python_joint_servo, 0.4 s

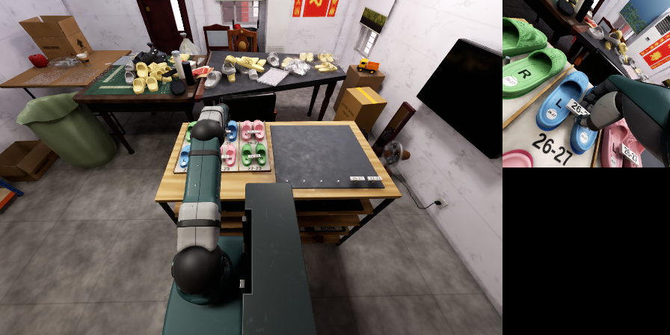R joints 88 64 53 24 0, 97 -769 59, 0 -2 -100, 4 -100 2, 17, tips 16 30 125, 21 62 126, 4 62 125. Torso joints 599. Base. Head -90 50. Camera -60 95 746, 0 -64 -77, -100 0 0
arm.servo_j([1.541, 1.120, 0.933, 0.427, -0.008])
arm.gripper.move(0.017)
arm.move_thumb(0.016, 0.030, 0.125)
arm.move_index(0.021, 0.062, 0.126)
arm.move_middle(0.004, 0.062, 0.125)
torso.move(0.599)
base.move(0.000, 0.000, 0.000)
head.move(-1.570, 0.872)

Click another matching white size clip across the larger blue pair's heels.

arm.servo_j([1.538, 1.056, 1.026, 0.407, -0.004])
arm.gripper.move(0.028)
arm.move_thumb(0.016, 0.024, 0.125)
arm.move_index(0.021, 0.069, 0.126)
arm.move_middle(0.004, 0.069, 0.125)
